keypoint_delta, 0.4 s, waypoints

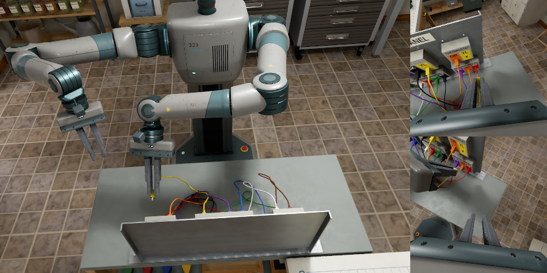R -384 775 588, 12 95 -29, -92 0 -38, 22. L -204 831 483, -7 82 -56, -99 0 13, 11. Base. Camera 1002, -4 77 64, 100 5 0

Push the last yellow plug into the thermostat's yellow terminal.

R501501500498499499498499499 L505500438534499493514499502 B501500500
